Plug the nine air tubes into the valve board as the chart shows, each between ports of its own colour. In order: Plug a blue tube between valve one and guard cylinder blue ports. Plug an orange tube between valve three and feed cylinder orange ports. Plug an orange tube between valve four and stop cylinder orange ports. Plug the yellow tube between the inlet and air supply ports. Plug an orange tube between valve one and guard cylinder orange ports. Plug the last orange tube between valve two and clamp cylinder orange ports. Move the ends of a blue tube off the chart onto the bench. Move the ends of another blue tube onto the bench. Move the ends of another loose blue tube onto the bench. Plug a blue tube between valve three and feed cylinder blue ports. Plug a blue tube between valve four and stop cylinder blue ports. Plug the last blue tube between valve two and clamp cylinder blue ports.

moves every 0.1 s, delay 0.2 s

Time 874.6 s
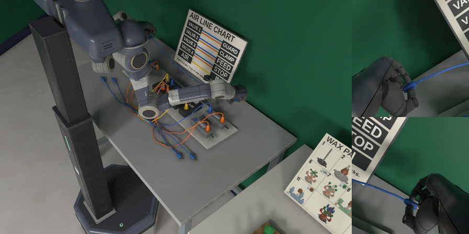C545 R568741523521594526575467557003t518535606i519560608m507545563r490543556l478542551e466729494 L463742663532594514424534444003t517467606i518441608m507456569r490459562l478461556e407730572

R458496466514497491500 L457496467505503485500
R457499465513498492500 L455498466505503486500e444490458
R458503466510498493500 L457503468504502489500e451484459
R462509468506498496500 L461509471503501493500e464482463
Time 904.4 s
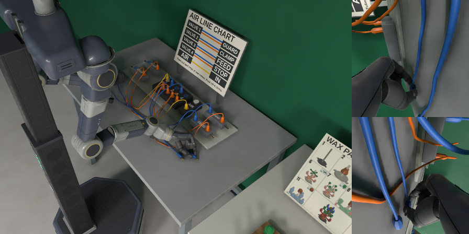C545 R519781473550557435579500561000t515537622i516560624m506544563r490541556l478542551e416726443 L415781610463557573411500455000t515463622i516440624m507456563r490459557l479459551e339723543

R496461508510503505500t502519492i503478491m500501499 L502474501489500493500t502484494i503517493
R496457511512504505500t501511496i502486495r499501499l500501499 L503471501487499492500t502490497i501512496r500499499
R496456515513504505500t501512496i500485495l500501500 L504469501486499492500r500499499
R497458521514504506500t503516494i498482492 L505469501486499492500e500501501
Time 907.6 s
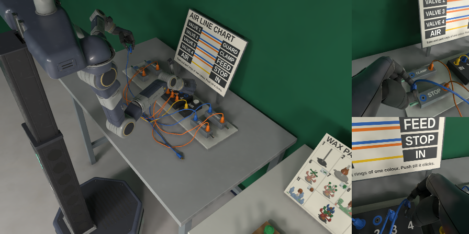C545 R514759565493582557599500512003t516535624i516560625m507546562r490543555l478542550e444729470 L437746638530582451415500447002t516465623i516440625m507455563r490457556l478458550e410709576

Rt502515495i502487496
Ri502486496
Rt502516495i502485495
Rt502515495
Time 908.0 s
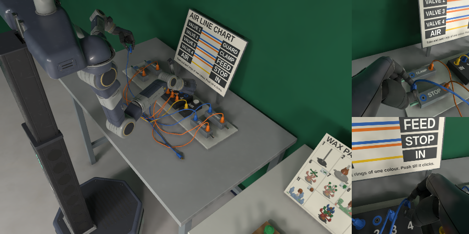C545 R515758565493582557599500512002t516535623i516560625m507545562r490543555l478542551e444729470 L437746638530582451415500447002t516465623i516440625m507455563r490457556l478458550e410709576

Rt502513496i503485495
R499501499t501512496i502487495 L502500496500498499500
R499504498501500499500t501511496 L506502490499494498500
R499506498502499498500i501488496 L510505484499491497500e508508475
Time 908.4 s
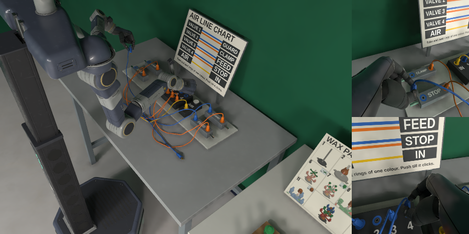C545 R515759565493582557599500512002t516536624i516560625m507545562r490543555l478542551e444729470 L437746638531582452415500447002t516465623i516440625m507455563r490457556l478458550e410710575

R499507498 L512506480499489497500
R500507498501500499500t501512496i502488496 L509511483499490498500
R500506499 L504519491t501486495
R499504500 L500524497500499499500
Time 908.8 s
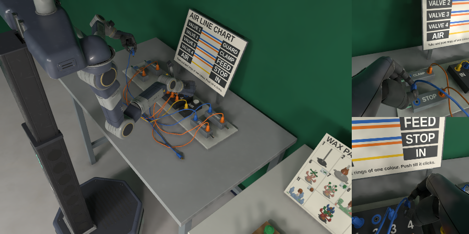C545 R514761565494581558599498513002t516535623i516560625m507545562r490543555l478542551e443729469 L442748631540580455424502435002t516465623i516440625m507455563r490457556l478458550e412714563

R499502500 L499525500
R499502500 L499522500
R500502499 L500518499
R500502498 L500513498t501486495
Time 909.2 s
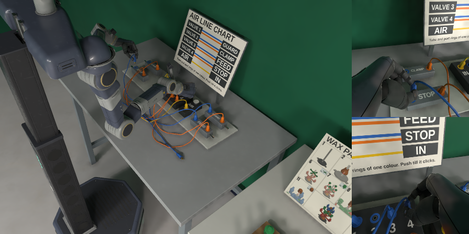C545 R514763565495581559599498513002t516536623i516560625m507545562r490543555l478542551e442729469 L442759630542579456425503434002t516465623i516440625m507455563r490457556l478458550e410716562

R500502498 L499508498
R499502498 L499505499
R499501499 L500503500
R499501499 L500502499
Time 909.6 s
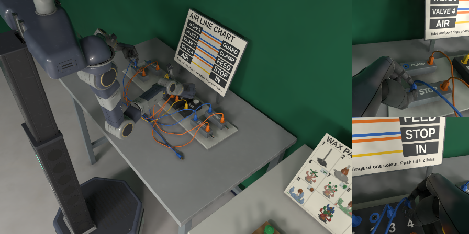C545 R515764565495581559599498513002t516536623i516560625m507545562r490543555l478542551e442729469 L442764630542579456425503434002t515464623i516440625m507455563r490457556l478458550e408717562

Lt501482494i503518493
Lt501479492i504522491
Rt500515495i502484494l501499500 Lt502475489i505525488
Rt500518493i503481492 Lt503472487i506528486
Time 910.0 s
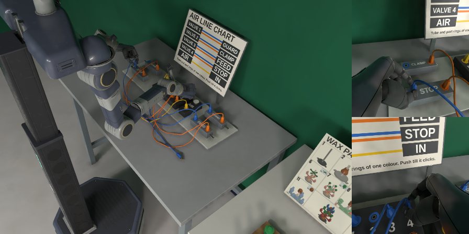C545 R514765565495581559599497513002t516536623i516560625m507545562r490543555l478542551e442729469 L442765630542579456425503434002t516464623i516440625m507455563r490457556l478458550e408717562

R499501500t501522491i504478490 L499501499t503470485i506530484
R499503500t502524490i505476489 L499503499t502472487i505528486
R499505499t503526488i505474488 L500505499t502474488i505527487
R499507499 L500506499
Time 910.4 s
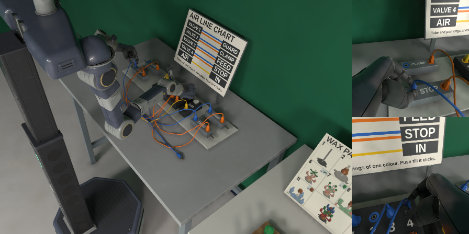C545 R514765565495581559599497513001t516536623i516559625m507545562r490543555l478542551e442729469 L442765630542579456425503433001t516464623i516441624m507455563r490457556l478458550e408717562

R500507499i505475489 L500507499t502476489i504525488
R499508499t502525489 L499508498
R499510499 L499510498t501477490
R499512499 L499512499i505524489
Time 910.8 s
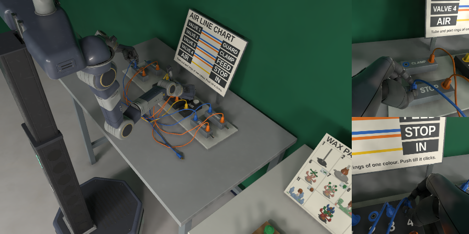C545 R514766565495580559599497513001t516536623i516560625m507545563r490543555l478542551e442729469 L442766630543579456425504434001t516464623i516440624m507455563r490457556l478458550e408717563

R499512499 L499510499
R499510499 L499509498
R498508499
R499506499 L500506498e503500498
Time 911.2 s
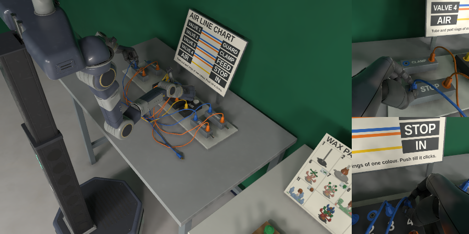C545 R514768565495580560599497513001t517536623i516560625m507545563r490543555l478542551e442729469 L442768630543579457425504433001t517464623i516441624m507455563r490457556l478458550e408717563

R499503499 L500503498
R499500499 L500500498
R499498499t500524489 L500499499t502477490i505523490
hold
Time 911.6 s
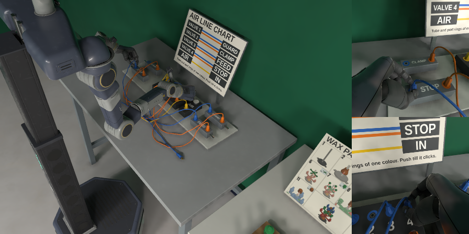C545 R514768565495580559599497513001t517536623i516560625m507545563r490543555l478542551e442729469 L442768630543579457425504433001t517464623i516441624m507455563r490457556l478458550e408717563

Rt500521491i504477490 L499499498
R499499499t500513496i503485495
Rt499509497i501488496 Lt502479492i504520492
Rt499510496i498487495 Lt501488496i502512496
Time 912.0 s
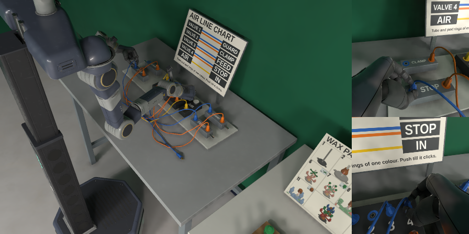C545 R514767565495581558599498512001t516537623i519560625m507545563r490543555l478542551e442729468 L442767630542579456425503434002t516464623i516441624m507455563r490457556l478458550e409717562

Rt500510497i500488496 Lt501491497i501509497
Rt502510497
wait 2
Rt501508498i501491497 Lt501493498i501507498
R500499499t500503499i500497499 L500498498t500498499i500502499
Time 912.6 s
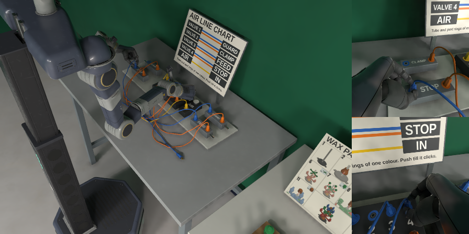C545 R514767565494581559599498513002t514536623i516560625m507545563r490543555l478542551e442729469 L442767630542579456425503434002t516465623i516440625m507455563r490457556l478458550e409717562

R500494498498500499500t500499500i500501500 L499494499503500502500t500501500i500499500
R500487496496499498500t500498500i500502500 L498487500505500505500t500502500i500498500
R500477495494498497500t500497500i500503500 L498477501509500508500t500503500i500497500
R500470493491497496500t500496500i500504500 L497471500512500510500t500506500i500495500m500500501r500501501l500500501
R499469488488497495500t501493500i500505500m500499505r500498504l500499504 L494471499513500511500t500507501m500502504r500502504l500502504
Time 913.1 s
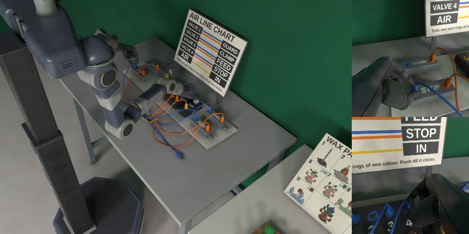C545 R515762564496584554599496514005t514533623i516562625m507545563r490543555l478542551e443729469 L442762631536585463425503434006t516467623i516437625m507455563r490457556l478458550e409718559

R498472482487497495500t501494501i499504500m500499504l500499503 L491473497513501512500i500497501m500502507l501503504
R496478475486496494500m500500506r500498507l501498506 L486477494513501512500m499502508r500502506l500501503e495505483
R495483468485496494500t500498501m500500503r500499503l500500503 L481482491513501512500t500502500i500499500m499500506r500500504l501502503e491507482
R495489463485496493500l500500503 L479488491511503513500m499499505r500500504l501502503
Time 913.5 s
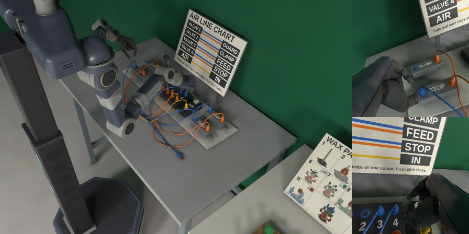C545 R514751557500592539598492519014t515527624i515567625m507544566r490542559l478541554e444729470 L438752631522595479424504435013t516473624i515433625m507457568r490459559l478460554e408720553

R494494462486496492500m500500502r500500502l500500502 L479493492509506514500m500500502r500500503
R494497462486496492500m500500502 L479497494506508515500m500500502l500500502
R494500461486497491500 L480500496503509515500m500500501r500500502
R494501460487497491500m500500502r500500502l501500501 L480501498502509515500r500500502
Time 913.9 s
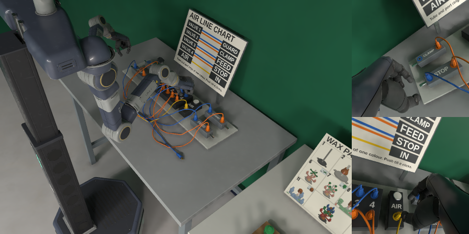C545 R512747540509598518595487527015t514526625i515568625m507544570r490541563l478540557e440730465 L428747628502600495420498440015t515474624i516432625m506457573r490459564l479462557e403723547

R493502460487497491500m500500502r500500502 L480501497503509515500l500499501
R493501460486497491500t501499500l501500501 L480501495504508514500
R493501461486496491500m499500502 L481501493505507513500
R494502462486497493500m499500502l500499501 L483502489509503509500l500500501
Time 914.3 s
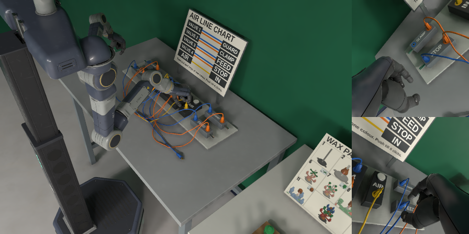C545 R509748522521598498592481535015t514526625i515568625m507543572r490541565l479540559e432730455 L419748628479598502415482451015t515474624i516432625m506457574r490459566l479461559e401724548

R494502463485497495500r500499501 L485503485512499504500
R495501466485497496500m500500501 L487502484514497501500
R495501469486498497500 L488500484515496499500
R494502469486498497500 L489500484516495498500
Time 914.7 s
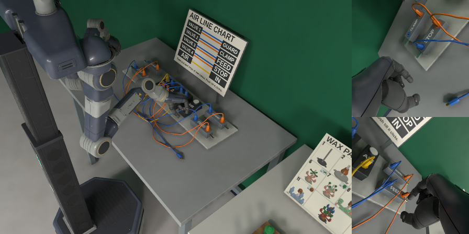C545 R507748505531592478587481545016t515525625i515568625m506543574r490540566l478539560e423728446 L411749624468593517416480450015t515474624i516432625m506457574r490459566l478461560e387729541

R494502467485497497500 L488503483516495498500e410482497
R495504467484497497500 L488508482516496500500
R496506467484497496500e489491480 L489515484516496503500
R496514471485497496500 L491522488515498506500
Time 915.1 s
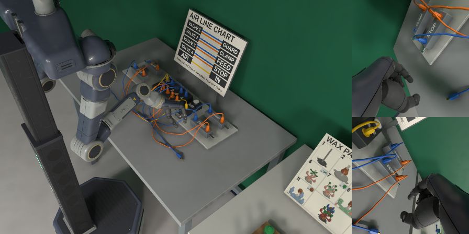C545 R504749488537582457585490552016t515525625i515568625m506543574r490540566l478539560e415725437 L405750617467586540420497441015t515474624i516432625m506457574r490459566l478461560e340724538

R497525477485497495500 L492529491514500509500
R497533482486497495500 L492532493514500511500
R497537487487497495500 L492531495513500511500
R497532491489497495500 L493525496510501509500
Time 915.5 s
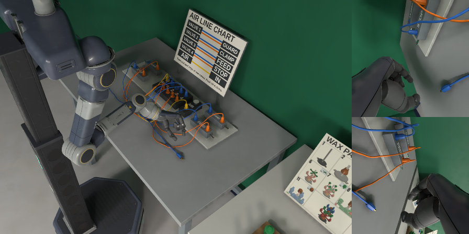C545 R503757478543569442582496557016t515525625i515568625m506543574r490540566l478539560e412722431 L401760613459572555420501439015t515474624i516432625m506457574r490459566l478461560e331719537

R498523494493498497500 L496517497507501507500
R499513496496499499500 L498509498504500504500
L499503499
L499500500
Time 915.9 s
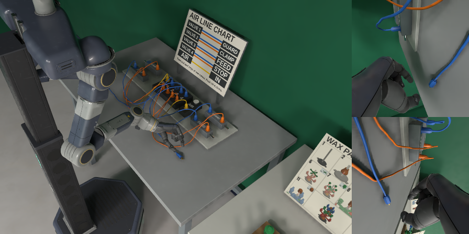C545 R502768474549558435580500560016t515525625i515568625m506543574r490540566l478539560e411721429 L399769612451558565420500440015t515474624i516432625m506457574r490459566l478461560e331719537

hold
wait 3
L500499501501500500500
hold
hold
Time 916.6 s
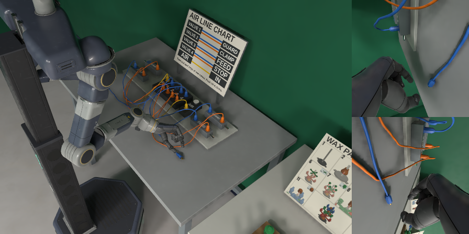C545 R502769474549558435579501561016t515525625i515568625m506543574r490540566l478539560e411721429 L399769612451558565420500440015t515474624i516432625m506457574r490459566l478461560e331719538

R500501499 L499501499
R500507499 L499506499500503500500
R500513500500499499500 L499512499500505500500
R500518501 L498518500500507500500
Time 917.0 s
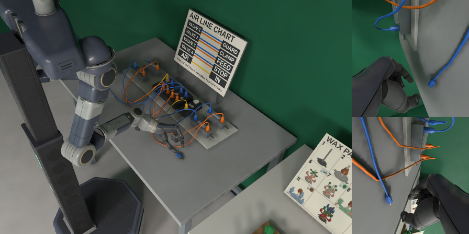C545 R502769474549558435579501561016t515525625i515568625m506543574r490540566l478539560e411721429 L399769612451557566420500440015t515474624i516432625m506457574r490459566l478461560e331719538

R499522500 L498522500500509500500
R500520500 L499520499500508500500
R500515500501499500500 L499515499500505500500
R499510500 L499509500
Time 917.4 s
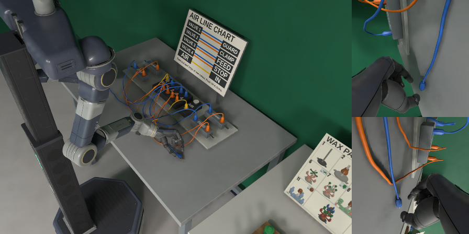C545 R502777474550557435579500561016t515525625i515568625m506543574r490540566l478539560e413722430 L398777613458557570414500449015t515474624i516432625m506457574r490459566l478461560e329718539

R499506500 L499505500
hold
R500502499
Rt502501500 Lt501496499i501504499m500500499r500500499l501500499
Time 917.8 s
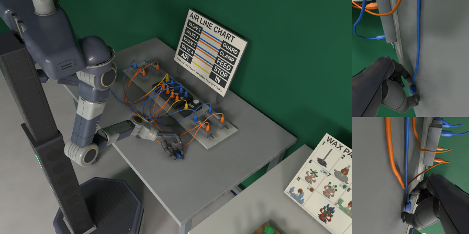C545 R502781474551557436579500562016t514525625i515568625m506543574r490540566l478539560e414722431 L398781613461557572412500453015t515474624i515432625m506457574r490459566l478461560e329717539

Ri501500500 Lt501491498i501509498m500500497r500500497l501500497
Rt502506500i501496500 Lt502485496i502515496
Rt501509500i501491500 Lt503476492i504524491m500500497r500500497
Rt502516496i502485496m500500499r500501498l501501499 Lt504470487i505530486m500500497r500500497l500500497
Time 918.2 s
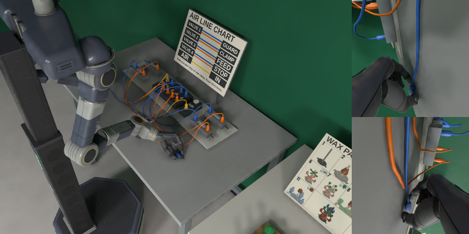C545 R502781474551557436579500562016t514525625i515568625m506543574r490540566l478539560e414722431 L398781613461557572412500453008t515469623i516435624m506457572r490459565l479461558e329717539

Rt504529489i505470488m500500497r500500497l501500497 Li505529486m500500497
Rt506537482i508462480 Lt503473487i505530485m500500497r500500497
Rt505532484i506465482m500500497r500500497l501500497 Lt503471486i505531484m500500497r499500497l501499498
Rm500500497r500500497l501500497 Lt504470486i506532484m500500497l501499498
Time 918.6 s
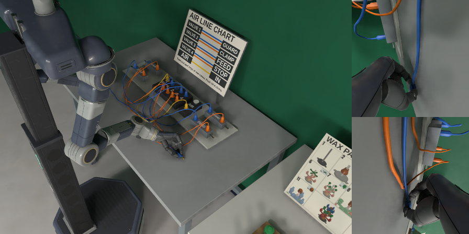C545 R503781474551557436579499562000t515538622i519561625m506543571r490540564l479539558e414722431 L398781613461557572412500453000t515463622i516440623m506457568r491459561l479461555e329717539

Rm500500497 Lm500500497r500499497
Ri507466482m500500497r500500497l500500498 L499501499t505470485i506531484l500499498
Rt506529485i507467483m500500497l500500498
Rt505527487i506469485m500500497r500501497l500500498 Lm500499499r499499498
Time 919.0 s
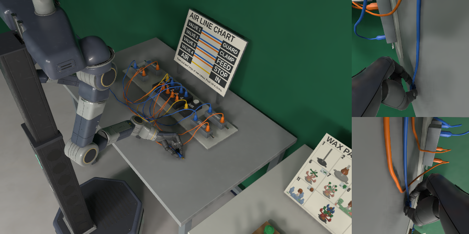C545 R503781475551557436578499562000t514538623i516561625m506543568r490540561l479539555e414722431 L399781613461557572412500453000t515463622i516441624m506457565r490459558l479460553e329717539

Rt505526488i506470486m500500497l500501498
Rt505525488i506471486r500501498 Lm500499499r499499499l499499499
R499502498t504524489i505472487m500501498l500501499 L499500500499500500500
R499497499501500502500t504523490i505473488r500501499l500501499 L500494499497500499500e496497502
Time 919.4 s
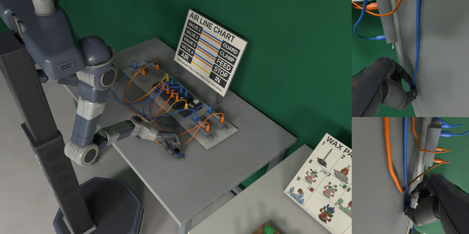C545 R503781475551557436578499562000t515538623i516561625m506543565r490541558l479540552e414722431 L399781613461557572412500453000t515463622i516440624m506456563r490458556l479459551e329717539

R498490501502500503500t503522490m500501499 L502485499495500497500e493495501
R497479504503499504500t503519492i504476490m500501499r499501499l500501499 L505472499491499495500t504476489i505525488m500499499r500499499e491493499
R497469507504499506500t502511496i502485494r499501499l500501499 L507462499487499493500t502484494i503518493m500499498l500499499e491493501
R497464508506499507500t502508498i502489497 L509457500485499491500t502489496i502513495r500499499e492494505
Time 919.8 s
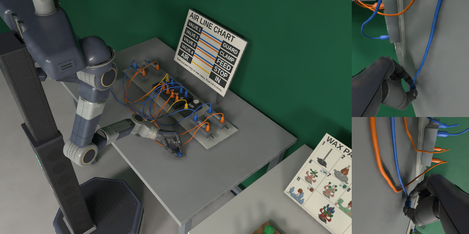C545 R502778475550560437578500562000t515537623i516560625m506544563r490541557l478541551e413722431 L399777612463563569412500453000t515463622i516441624m506456563r489458556l478458551e327716540

R497464509506498508500r500501499 L511458502485499490500t502485495i503517494m500500499l501500500e497498510
R498465512506498508500t501511496i502489496 L515463505485500490500t503480492i504520491m500500501
R499465516507498508500t501513495i502487495 L518467509484500491500t503476490i504523490
R500466521508498509500t501511496i502489496r500501500 L521470511484499491500t504473487i505526487
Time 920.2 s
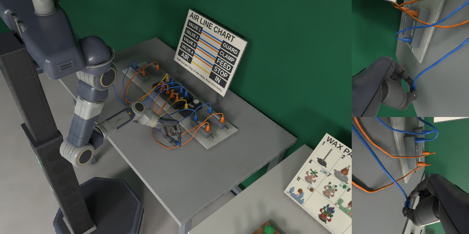C545 R501763479544571445576503565003t516535624i516560625m506545562r490542556l478542551e411720429 L404760613472581552413501451002t515465623i516441624m506455561r490457555l478458550e324714542

R501469525508497510500t501512496 L522473511485499490500t504470485i503529484
R501472528508497511500t501513495i502487495 L524477508489498490500t506469484i504531483e542521505
R501476530508497511500t501514495 L527482503494496490500e541517500
R501483533508498511500t501515495i502486495 L531490497501493491500t505472487i505528486e529511496
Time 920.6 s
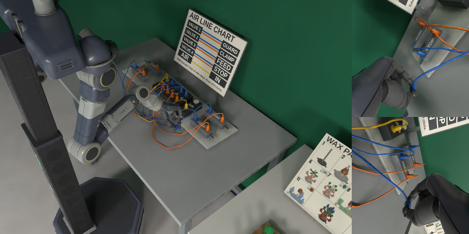C545 R501749490535582456573505568002t516535623i516560625m506545562r490543556l478542551e415724436 L414747617484594531413502450001t514464623i516441624m506455562r490457555l478458550e336722547

R501490535508498511500i502485495 L535495492507490492500t504479491i504521491m500500499e515505496
R501495537509497510500 L538497489511489492500t503487495i502513495e509503498
R501497538509497510500 L539498487512489491500t503488496i501512496
R501498539509498510500 L538499488511489491500
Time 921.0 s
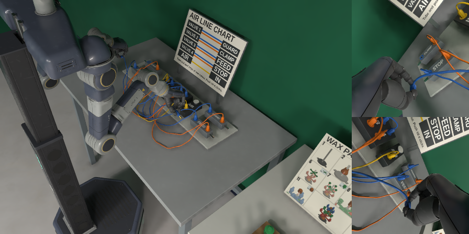C545 R501743506523592468569508572002t515536623i516560625m506545562r490543556l478542551e427730450 L429743615493594533421514441001t515464623i517441624m506455562r490457555l478458550e349727546

R501499539509498510500t502518493i503482493 L535499491509491492500t504484494i503516494m500500501
R501499539509497511500t502515494i503484494 L526498498503495493500t504480492i504520492
R501498539509497511500t502518493i503482493 L517498505496499494500t503476490i504524489
R500498539509497510500t502521492i504479491 L507499513490503495500t503478491i503522490
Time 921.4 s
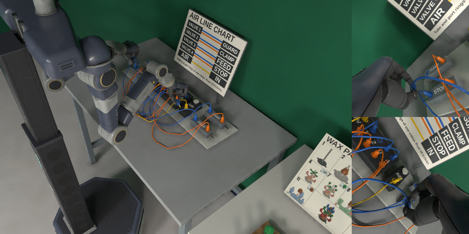C545 R502743527507598483564509576002t515536623i516560625m506545562r490543556l478542551e439730465 L447743611500590544434533433002t516464623i518440624m506455562r490457555l478458550e360730543

R500499540509497510500t503524490i505475489 L501499519486506495500t502486495i499514494
R500499540509498510500t503527488i505473487 L499498521484508495500t503484494i503516494
R501499539509498510500t504529486i506471485 L500498520484508495500t503485495i503514495
R502499539509497510500i506471486 L500498520485508495500
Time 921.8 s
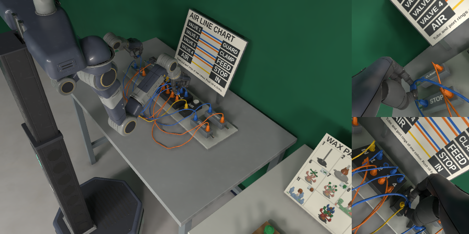C545 R502743545491600496559508580001t515536623i516559625m506545562r490543556l478542551e447727475 L450743618508596525431524432002t516465623i516441624m507455562r490457555l478458550e376730537

R501499539509497510500t504528487i506472486 L501498520485508495500t503482493i503518493
R500499539509498510500 L501498520484508495500t503478490i503522490
R500499539509498510500t503526488i505473487 L500498520484508495500t503475488i504525488
R501502536509497510500 L500499520485508495500t503472486i503528485l500500501
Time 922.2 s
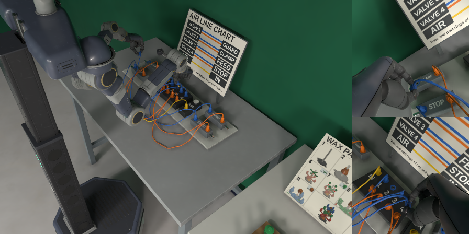C545 R503743564476597508555507583001t515536623i516560625m506545562r490543556l478542551e454723485 L451743626517599499424513436002t516464623i518440625m507455562r490457555l478458550e400724543

R501507530509497510500t503525489i505474488 L500500520485507495500t505470484i502532482
R501516521508498509500 L500501519484507495500i505531483
R501523513508499508500 L501503518484506494500
R501527507508499507500t503524490i504475489 L502510514485504494500
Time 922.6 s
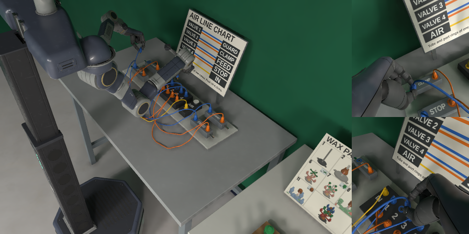C545 R503745577462591518550504586001t515536623i516560625m506545562r490543556l478542551e458719490 L452743633522595476418505443001t515463622i516440624m507455562r490457555l478458551e411717556

R501528503507498507500 L502516509487503494500
R500522501505499505500 L502516504490501494500
R499513500503500503500i503476489 L501513501494500496500
R499506499t504520492i502479491 L500506499498499498500
